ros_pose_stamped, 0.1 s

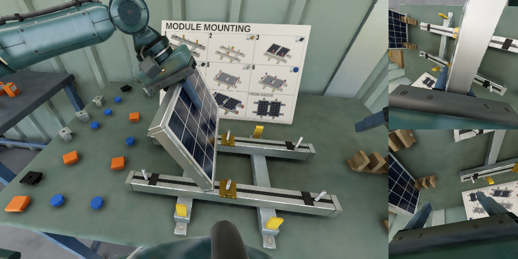R 438 -352 259, 51 -1 -86, 0 100 -1, 110. L 453 71 262, 0 -50 -86, 0 86 -50, 25. Base. Head 8 43. Camera 112 12 508, 72 11 -68, 15 -99 0
right_pose: {position: {x: 0.4376, y: -0.3522, z: 0.2591}, orientation: {x: -0.003, y: 0.965, z: -0.006, w: 0.263}}
right_gripper: {position: 0.1100}
left_pose: {position: {x: 0.4528, y: 0.0708, z: 0.2624}, orientation: {x: -0.002, y: 0.965, z: -0.261, w: 0.000}}
left_gripper: {position: 0.0248}
base: {forward: 0.0000, left: 0.0000, turn_left: 0.000}
head: {pan: 0.148, tilt: 0.750}

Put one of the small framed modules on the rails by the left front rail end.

right_pose: {position: {x: 0.4371, y: -0.3523, z: 0.2594}, orientation: {x: -0.003, y: 0.965, z: -0.006, w: 0.263}}
left_pose: {position: {x: 0.4519, y: 0.0749, z: 0.2388}, orientation: {x: -0.002, y: 0.929, z: -0.370, w: 0.001}}
left_gripper: {position: 0.0000}
base: {forward: 0.0000, left: -0.0002, turn_left: 0.000}
